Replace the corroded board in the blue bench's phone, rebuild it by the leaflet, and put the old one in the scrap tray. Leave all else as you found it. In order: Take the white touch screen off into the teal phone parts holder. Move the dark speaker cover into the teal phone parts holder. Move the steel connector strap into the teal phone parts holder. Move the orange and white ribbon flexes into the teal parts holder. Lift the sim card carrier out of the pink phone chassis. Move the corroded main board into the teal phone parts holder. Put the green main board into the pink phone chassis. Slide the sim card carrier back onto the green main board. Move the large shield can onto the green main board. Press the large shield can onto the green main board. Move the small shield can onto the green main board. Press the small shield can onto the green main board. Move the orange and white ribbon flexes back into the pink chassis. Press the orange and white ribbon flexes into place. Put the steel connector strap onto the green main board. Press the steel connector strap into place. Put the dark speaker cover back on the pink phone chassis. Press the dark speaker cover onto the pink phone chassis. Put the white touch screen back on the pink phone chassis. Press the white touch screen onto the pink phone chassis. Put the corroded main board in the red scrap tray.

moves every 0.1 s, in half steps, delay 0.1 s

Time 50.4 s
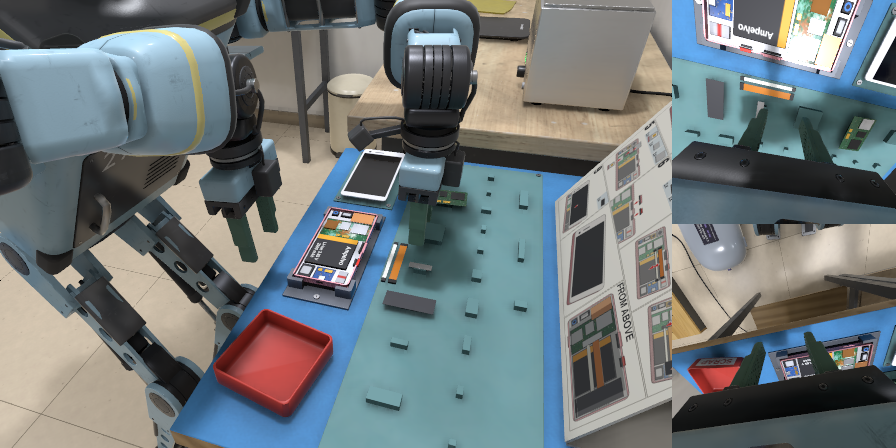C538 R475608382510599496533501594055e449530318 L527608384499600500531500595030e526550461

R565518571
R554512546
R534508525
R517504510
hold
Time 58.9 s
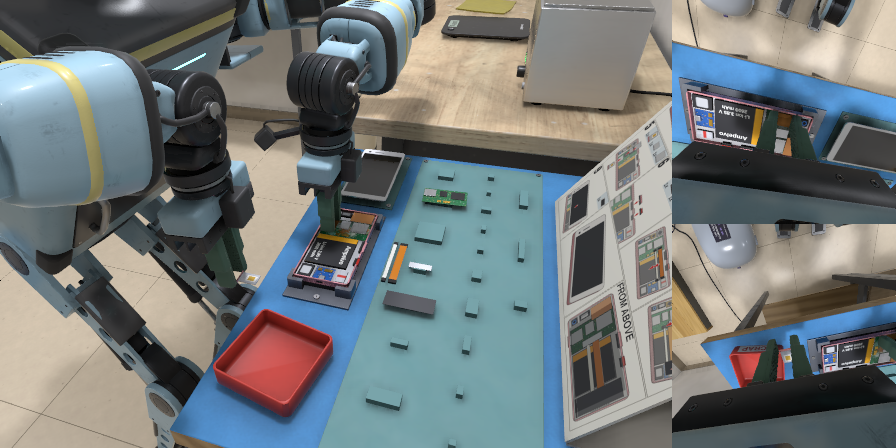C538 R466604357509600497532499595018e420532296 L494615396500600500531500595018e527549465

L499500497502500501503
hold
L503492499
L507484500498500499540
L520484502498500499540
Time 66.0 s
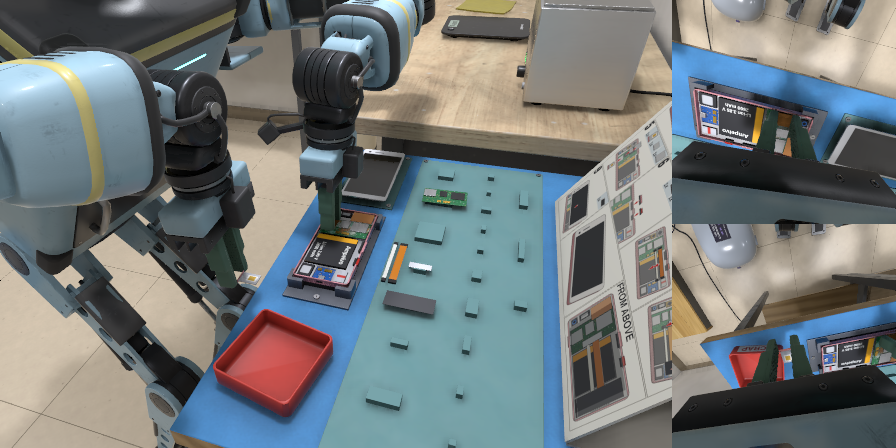C538 R466604357509600497532499595018e420532296 L494614396497599490531511595018e528551471

L499496497491500504500
L499494495495500501500
L498490492
L500484493
L507482497
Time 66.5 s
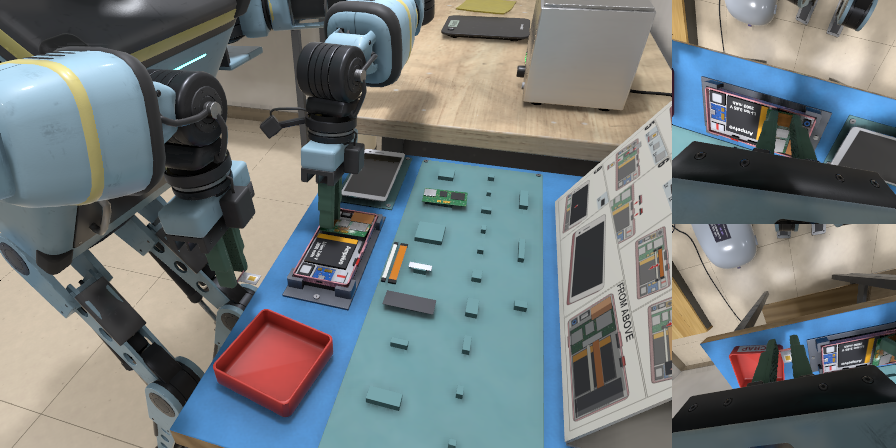C538 R466604357509600497532499595018e420532296 L494612395495598483530518594018e528552474

L527488502503504499500
L551494505508508498500
L579500508512510496500e499488509
L600502508514512492500
L603502510516514493500
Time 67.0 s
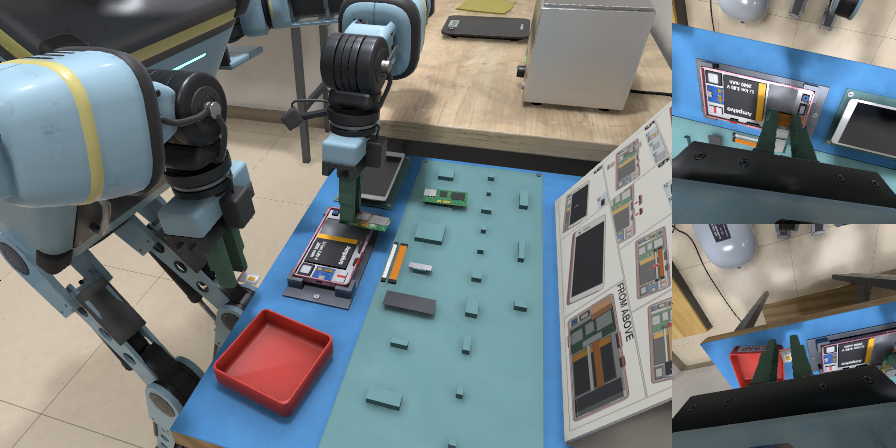C538 R466604357509600497532500595018e420532296 L504610395496599489535512593018e528550476

L594504510515512495500
L570512507510508494500
L540524503505506496500
L518526501502504497500
L506522501
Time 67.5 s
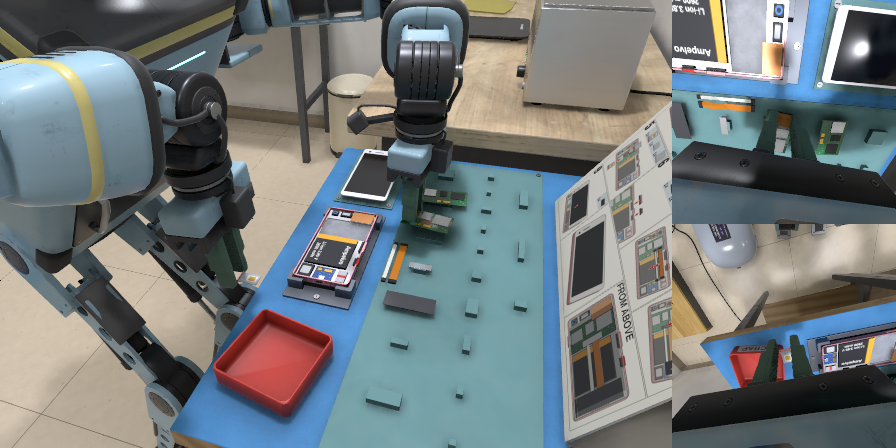C538 R466604357509600497532500595018e420532296 L526613397500600499544501590018e528551475

L500514500
L498506499500500500510
L498502499500500500506
L500500500
hold
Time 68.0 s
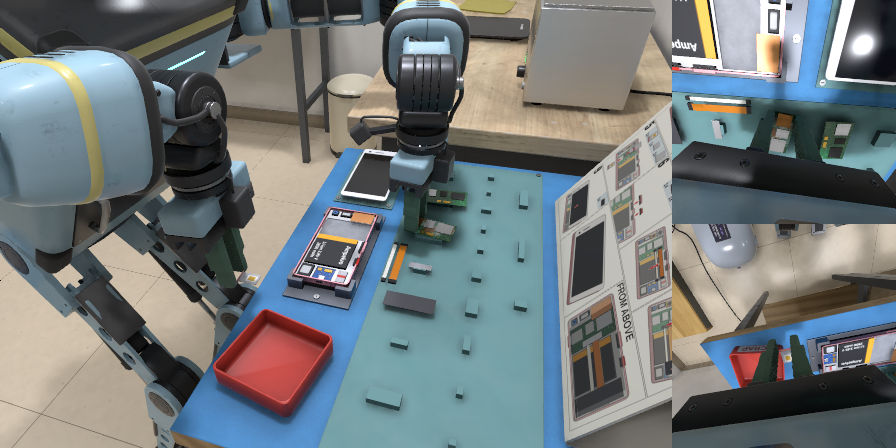C538 R466604357509600497532499595018e420532296 L526616397500600500545500589024e528553474

hold
hold
L500486500
L502474504500498500500
L510476522500494500500e501482526
L517486545500488500526e501486540
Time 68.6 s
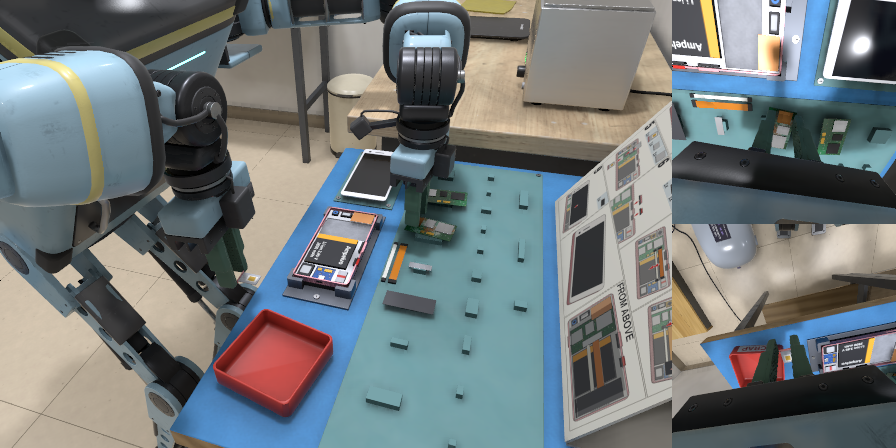C538 R466604357509600498532499595018e420532296 L527612398501600500544500590024e528550477

L528494566499482502500e501492566
L533500578499478502500
L527502565502482501500
L517502542502488501500
L508502519
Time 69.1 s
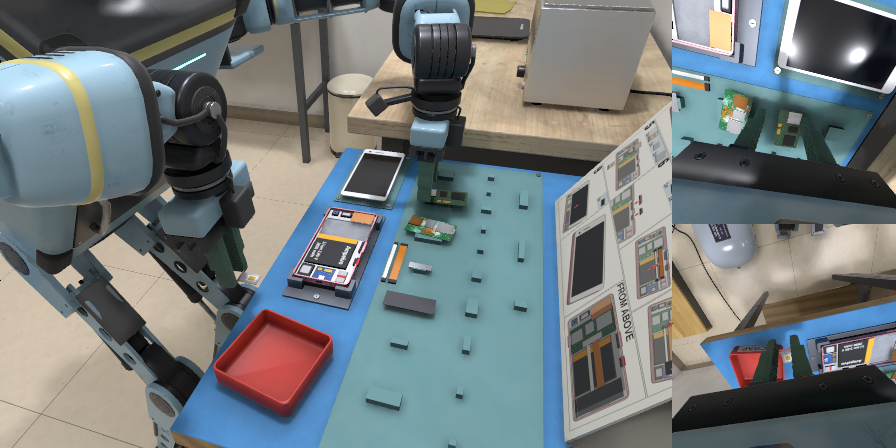C538 R466604357509600497532499595018e420532296 L533611414500600499530501595050e528550491

L502502504500498500500
hold
L500500500
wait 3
L502506501
L505514503500498500479
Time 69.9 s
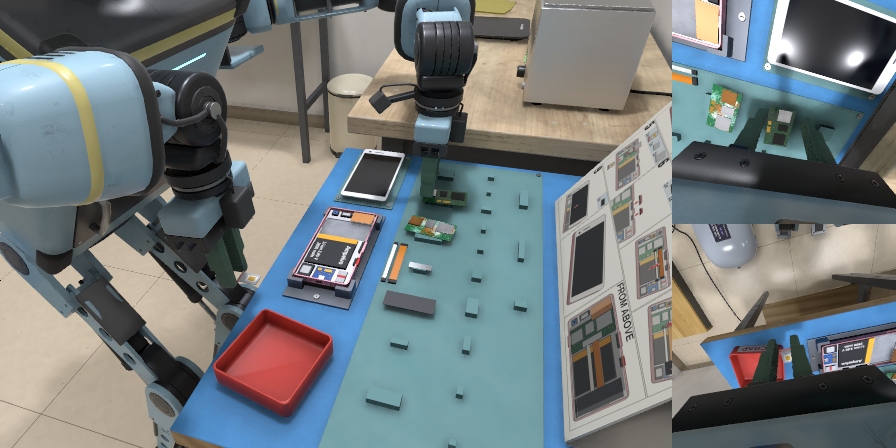C538 R466604357509600497532499595018e420532296 L534612416500600500527500596050e528550493

L505518503
L503516499
L500512500
L500510500
hold
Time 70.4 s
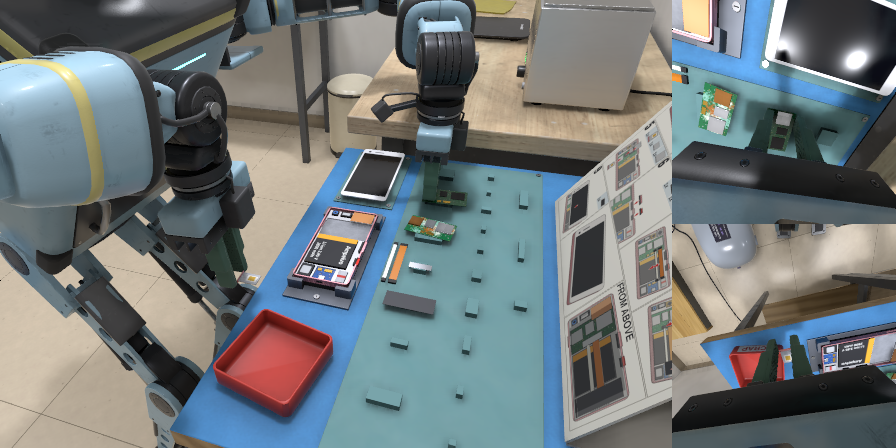C538 R466604357509600497532499595018e420532296 L535616417500600500526500596029e528552493

hold
L500502500500500500483
hold
hold
hold
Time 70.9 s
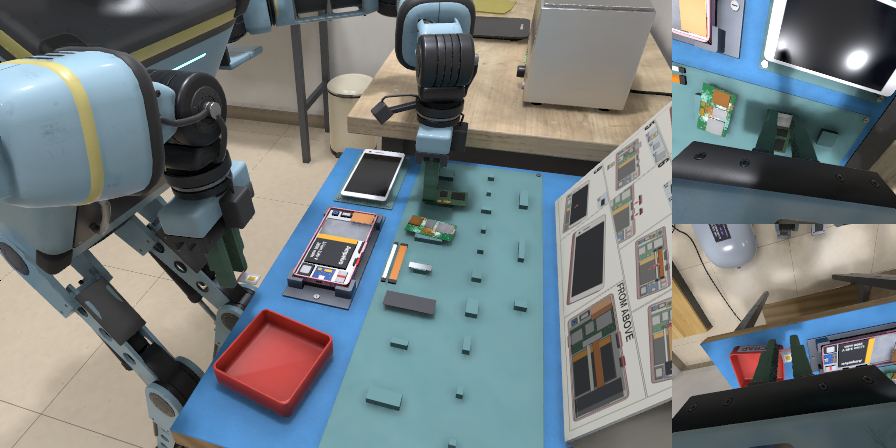C538 R466604357509600497532499595018e420532296 L535616417500600500526501596019e528552493

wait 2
L500490500
L498480499
L488472493498500499500
L473474486497500501500
L451482473495502501500
L430494461492502502500e502492480
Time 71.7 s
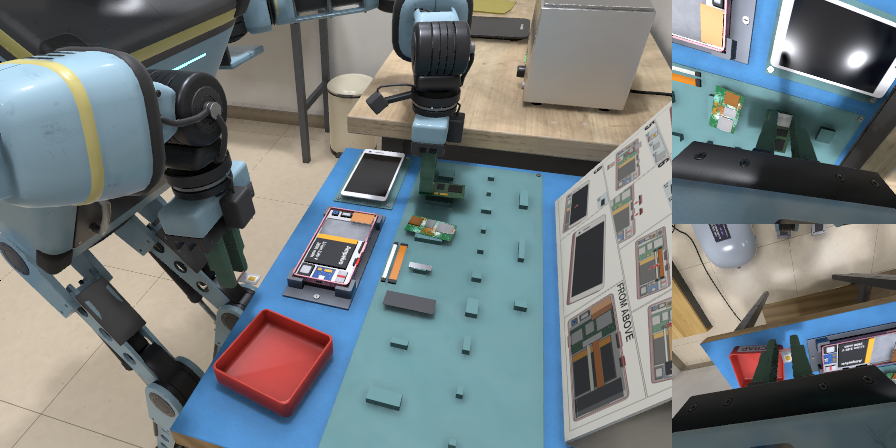C538 R466604357509600497532499595018e420532296 L532611415500600498526502596018e528550493

L414500453489502503500e502494469
L406500451488504504500
L404500450488504504500
L406502451488504504500
L417498455490504506500
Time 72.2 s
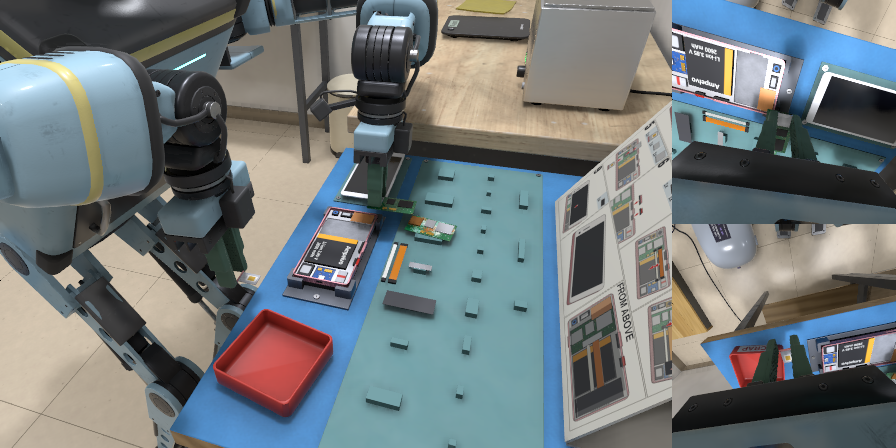C538 R466604357509600497532499595018e420532296 L509610403497599489529511595018e528550484

L434500466491502504500e497496459
L458504477e499500474
L477506488497502501500e499502483
L491506495
hold
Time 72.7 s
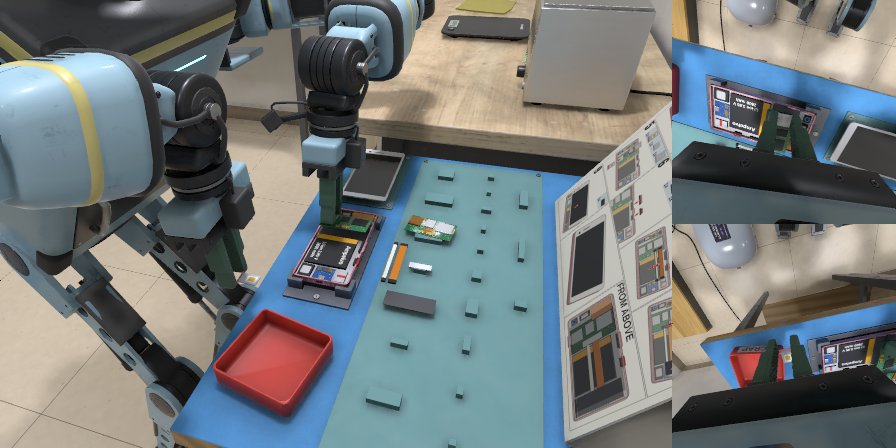C538 R466604357509600498532499595018e420532296 L494611395494598483531518593018e528551475

L500502500
hold
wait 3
L502506501498498499500
L501512503498498496500
L501514505
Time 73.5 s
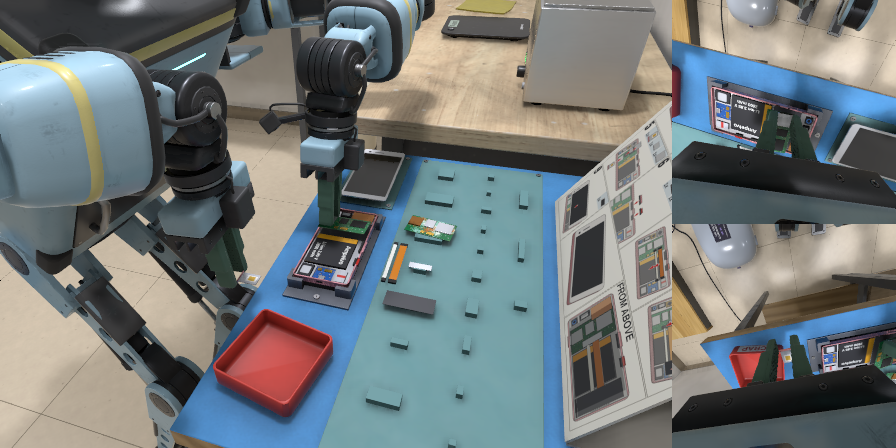C538 R466604357509600497532499595018e420532296 L494612395495598482531518593018e528551475

L501508505
L501506505501500498500
L501504503504500498500
hold
L500502500
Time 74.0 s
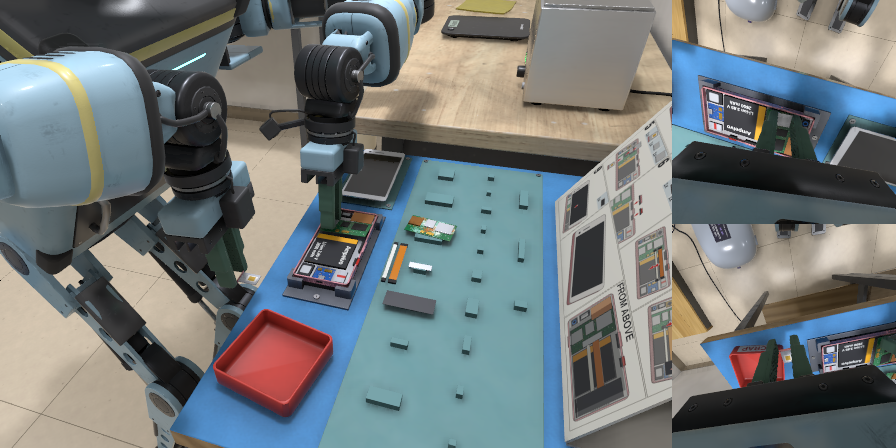C538 R466604357509600497532499595018e420532296 L494614396497599483531517594018e528552474

L499502502503500499500
L496502502504500500500
L498502503506500501500
L500502504509500501500
L500502504512500500500
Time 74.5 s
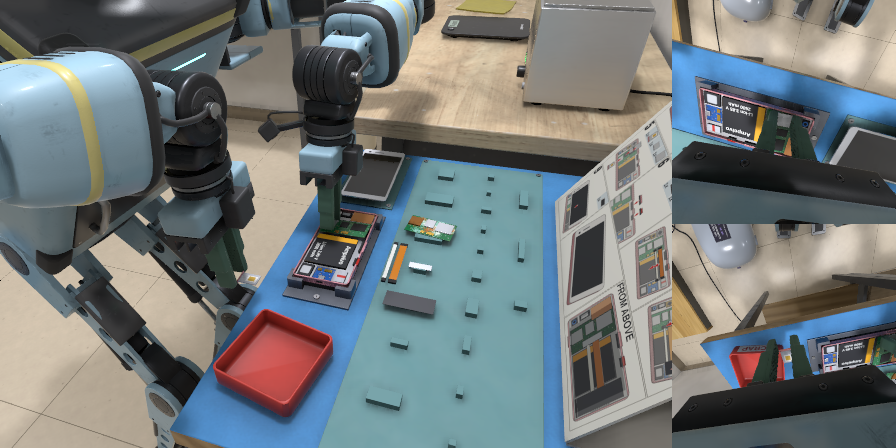C538 R466604357509600498532499595018e420532296 L494614396497599486531514594018e528551473

L499504502514500497500
L499504502514500497500
L499504502514500497500
L500502500
L500500500504500500510
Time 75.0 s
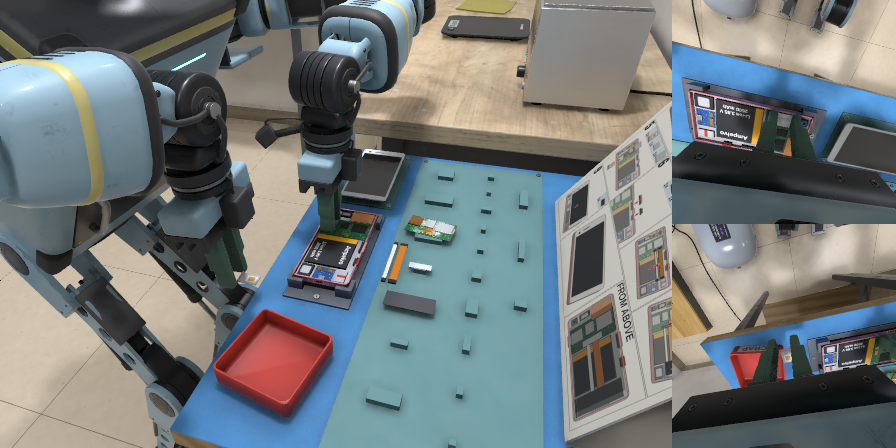C538 R466604357509600497532499595018e420532296 L494615396500600498531502595018e527550466

L500500500502500501504
L500500500500500500500
hold
hold
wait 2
L501488498
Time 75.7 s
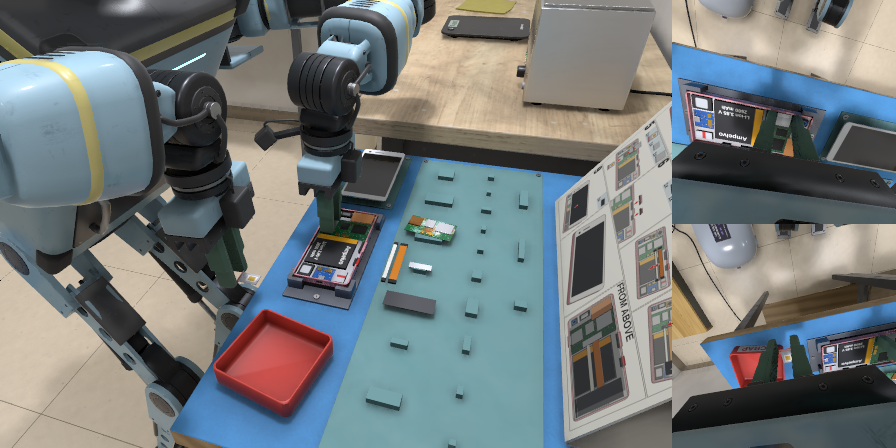C538 R466604357509600497532499595018e420532296 L494615396500600499531501595022e527550466

L503476499
L517474499500502500500
L539480497500504500528
R503502511 L568492496500506500500
R508504526 L591502496500508500500e504504521
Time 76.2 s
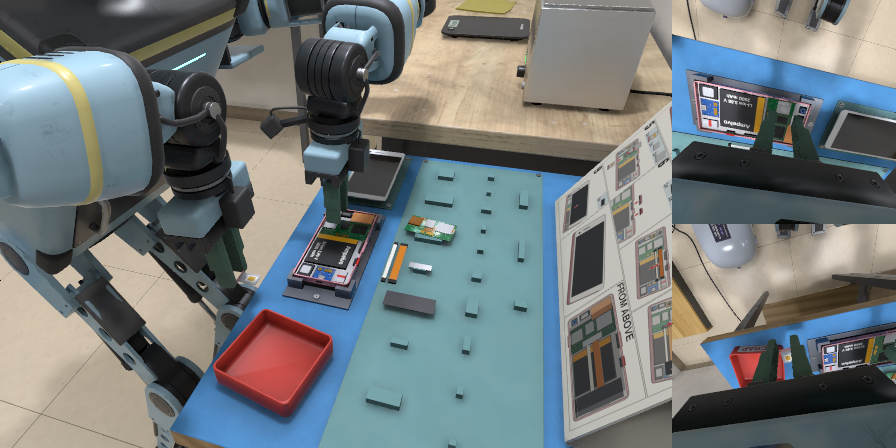C538 R466604357509600497532499595018e420532296 L498610396500600499532501595025e527548468

R516508547 L605506495500510500500e503506518
R523510567500502500500 L610504496500512500500e502506515
R529512585 L603506496500510500500e501510505
R530516597 L589508495501508498500e500510496
R531514600 L563504496499506497500e500508496
